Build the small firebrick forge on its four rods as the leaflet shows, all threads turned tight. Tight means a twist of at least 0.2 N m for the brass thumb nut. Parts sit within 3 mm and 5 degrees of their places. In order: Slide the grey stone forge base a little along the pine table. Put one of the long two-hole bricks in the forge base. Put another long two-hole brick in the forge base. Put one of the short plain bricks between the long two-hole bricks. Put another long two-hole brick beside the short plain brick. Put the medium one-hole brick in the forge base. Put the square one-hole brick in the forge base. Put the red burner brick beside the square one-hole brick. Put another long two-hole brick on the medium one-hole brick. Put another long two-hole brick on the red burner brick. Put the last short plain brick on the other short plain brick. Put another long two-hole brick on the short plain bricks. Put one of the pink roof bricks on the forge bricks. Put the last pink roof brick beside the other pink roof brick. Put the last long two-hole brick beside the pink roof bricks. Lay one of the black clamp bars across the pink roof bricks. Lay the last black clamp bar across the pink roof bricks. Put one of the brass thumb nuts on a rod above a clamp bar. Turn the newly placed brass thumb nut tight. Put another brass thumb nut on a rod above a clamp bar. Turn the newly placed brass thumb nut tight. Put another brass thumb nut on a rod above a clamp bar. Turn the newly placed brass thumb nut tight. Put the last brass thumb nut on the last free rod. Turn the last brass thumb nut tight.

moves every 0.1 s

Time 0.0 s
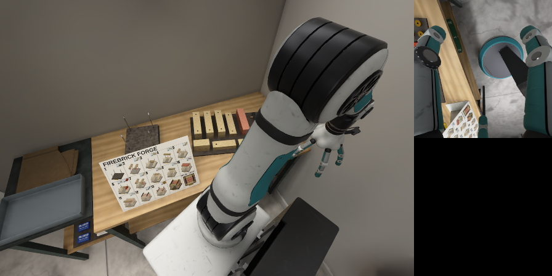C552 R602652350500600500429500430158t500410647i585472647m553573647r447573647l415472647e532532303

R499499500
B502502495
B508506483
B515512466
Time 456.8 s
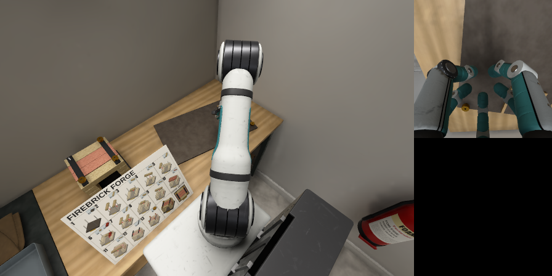C552 R528691432500600500525501597037t500473647i525491646m515521647r484522647l474492646e519561356

R551507517501498500500
R551507517500498500500
R551507517500498500500
R550507518501498499500
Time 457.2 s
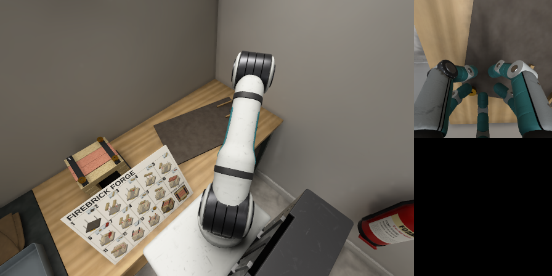C552 R550695439499600499522501598037t500473647i525491646m515521647r484522647l474492646e529571361

R549511517501498499500
R546516515
R532522510500499500500
R516525505
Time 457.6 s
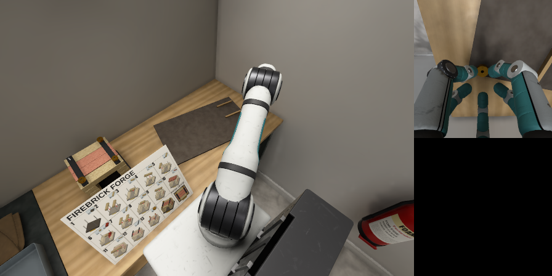C552 R568702446499600499520501598037t500473647i525491646m515521647r484522647l474492646e538586365

R505517501
R500506499501500499500
hold
hold
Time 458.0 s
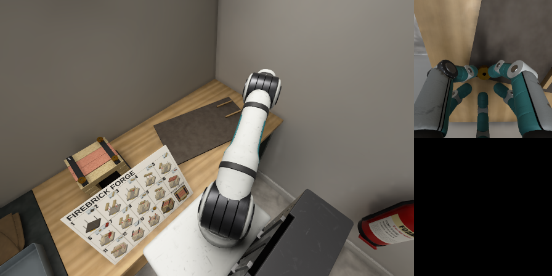C552 R570707446500600500519500598037t500473647i525491646m515521647r484522647l474492646e539590366

hold
R500499499
hold
R499499498
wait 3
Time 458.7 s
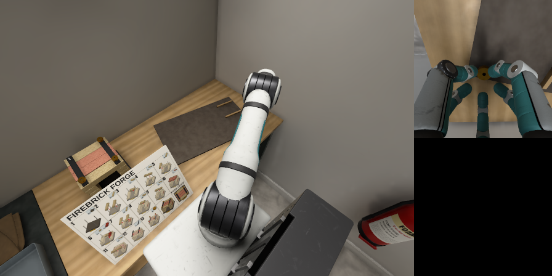C552 R570707446500600500519500598037t500473647i525491646m515521647r484522647l474492646e539590366

R499508500
R498517500
R499521499
R500517499
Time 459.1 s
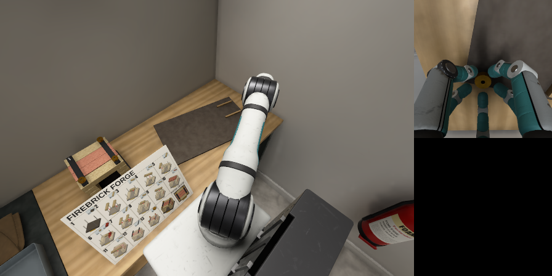C552 R569714447500600500519500598037t500473647i525491646m515521647r484522647l474492646e539594367

R500509499
hold
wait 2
R500499499t500502500m499499500r502498500l501500501
Rt500505500i496502501m497496500r504495500l504501501
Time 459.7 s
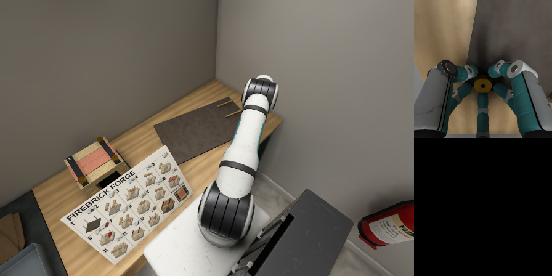C552 R569715447500600500519500598036t500474647i525491646m515521647r484521647l474492646e539596367

Rt500505500i493503500l507502500
Rt500505500i491503500m497496500r504495500l506502500
Rt500505500i495502500m497496500r503495500l506502500
Rt500505500i496501500m497496500l505501500
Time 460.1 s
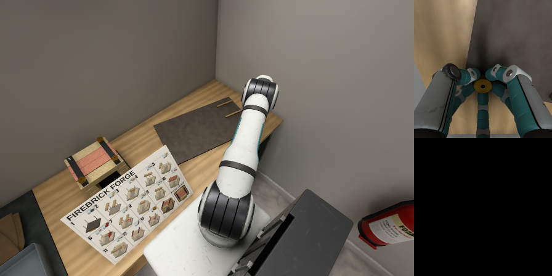C552 R569716447500600500519500598025t500480647i519494647m512517647r488516647l480494647e539596367

Rt500504498i494502497m496495497r504494496l506502497
Rt500508495i488504493m493490493r508489492l511504493
Rt500510494i485505491m491487491r510487490l514505491
Rt500510494
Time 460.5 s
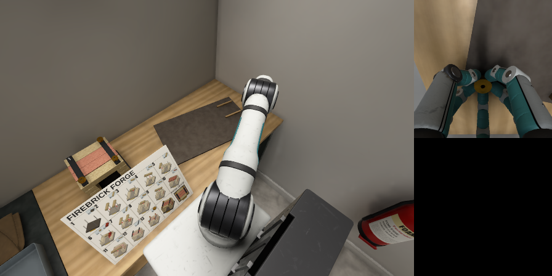C552 R569716447500600500519500598021t500481646i517495646m511515646r490514646l483494646e539596367

Rt500510494i485504491m492488492
Rl513505492
Rr509487491
R498497498500499500500
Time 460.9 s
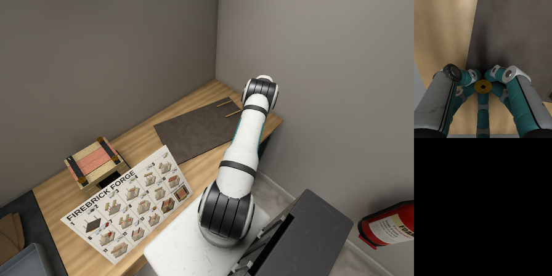C552 R569716447500600500519500598021t500481646i517494646m511515646r490514646l483494646e539596367

R492489495500495500500
R482481492500490500500
R469481488500484500500
R458486483500478500500
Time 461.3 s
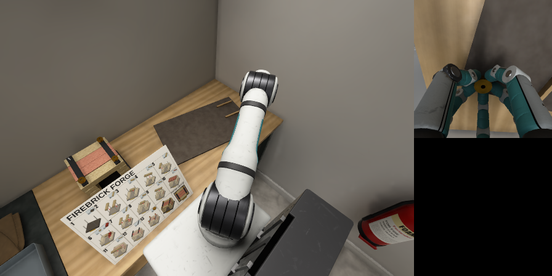C552 R562710444500600500505500600021t500481646i517494646m511515646r490514646l483494646e535587366

R453488481500475500500
R453488481500474500500
R453489481500475501500i485505491m492487492l512506493
R453489481500475501500
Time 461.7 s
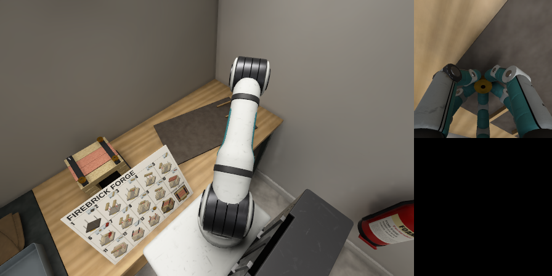C552 R544706437501600500472500596021t500481646i517494646m511515646r490514646l483494646e526574363

R453489481500475500500
R453488481499474500500
R453488481499474500500
R453489482500475501500
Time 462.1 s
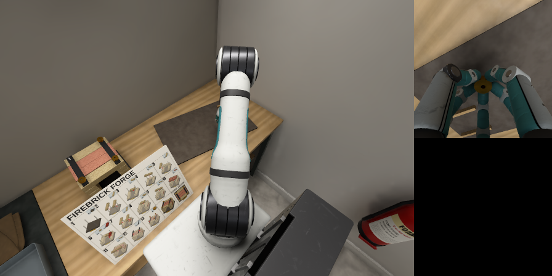C552 R522701429501600500435500576021t500481646i517494646m511515646r490514646l483494646e515565359

R453489481500475501500
R453489481500475500500
R453489481500475500500
R453489481500475500500
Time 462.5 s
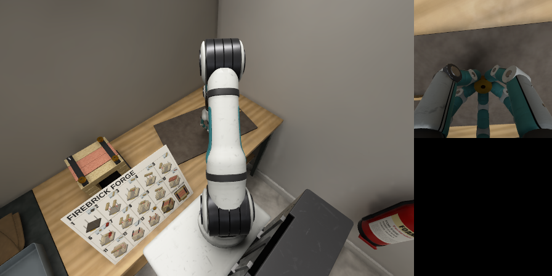C552 R501697422501600501412500547021t500481646i517494646m511515646r490514646l483494646e505558354

R453488481499475501500
R454488482499475501500
R454489482500475500500
R453489481500475500500
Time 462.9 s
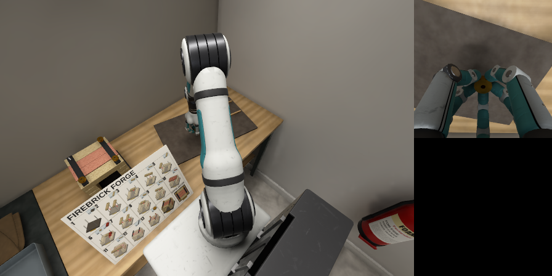C552 R484693415500600500401500516021t500481646i517494646m511515646r490514646l483494646e496554348

R453489481500474501500i484505491m492486491r508488492
R454489482500475501500
R454489482500475500500
R453489482499475500500
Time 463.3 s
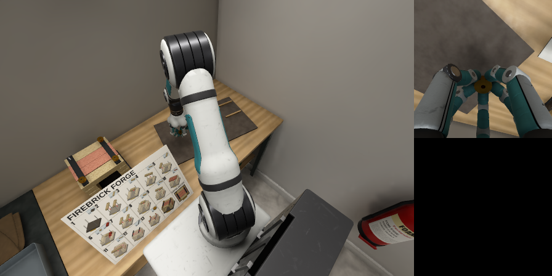C552 R463689408500600501402500478021t500481646i517494646m511515646r490514646l483494646e487551342

R453489482499475501500
R454489482500475501500
R454489482500475501500
R454489482500474500500
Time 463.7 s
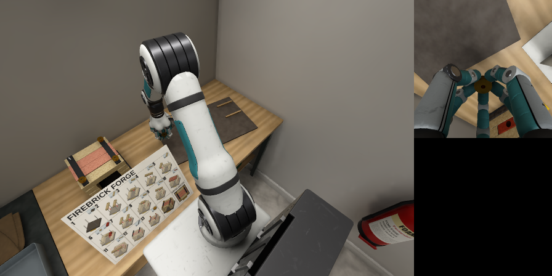C552 R443685400500600500417500444021t500481646i517494646m511515646r490514646l483494646e479550337

R454489482500474500500
R454489482500475501500
R454489482500475501500
R454489482500475500500
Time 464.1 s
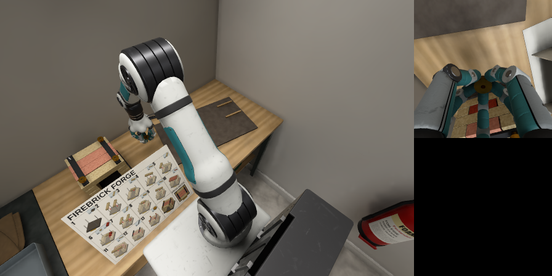C552 R420680392500600501448501414021t500481646i517494646m511515646r490514646l483494646e471551332

R454489482499475500500
R454490482499475501500
R454489483500475501500
R455489482500475501500
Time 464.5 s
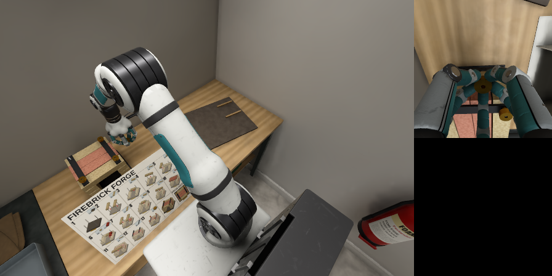C552 R403676385500600500479500402021t500481646i517494646m511515646r490514646l483494646e463554329

R455489482500475500500
R454489482500475500500
R454489483500475501500
R455489483499475501500t501510495i484505490l512505494
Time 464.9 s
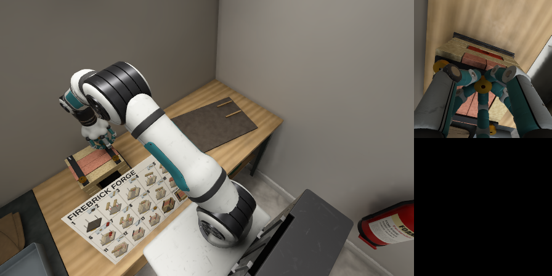C552 R380671377500600501521500402021t500481646i517494646m511515646r490514646l483494646e454560326

R455489482499475501500
R454489482500475501500
R454489483500475500500
R455490483500475500500
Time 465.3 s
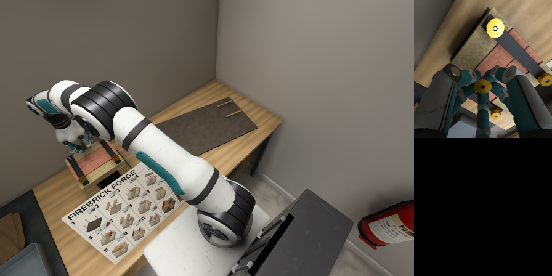C552 R360667369501600500556500417021t500481646i517494646m511515646r490514646l483494646e444570323

R457495483500476501500
R460500484500477501500
R472510489500484501500
R486519494500492501500
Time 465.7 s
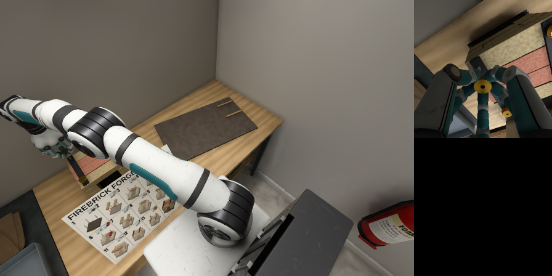C552 R343668363501600500579500438021t500481646i517494646m511515646r490514646l483494646e435586321

R496516499500497501500
hold
R502499500
hold
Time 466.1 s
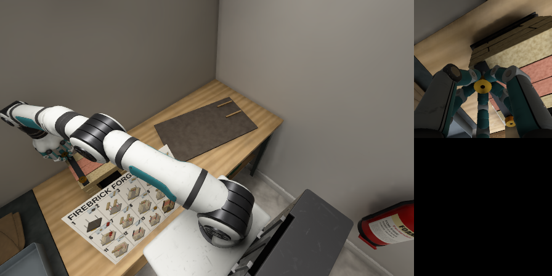C552 R342672362500600500581500441021t500481646i517494646m511515646r490514646l483494646e433589321

hold
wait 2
R503498500
hold
hold
